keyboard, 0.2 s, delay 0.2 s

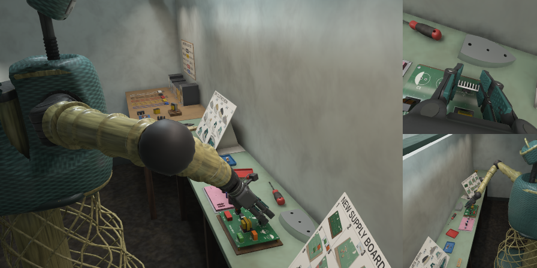R 174 709 1095, 62 77 15, 24 0 -97, 39. Camera 778, -2 34 94, 100 7 0

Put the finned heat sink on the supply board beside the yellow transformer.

> f1 x11
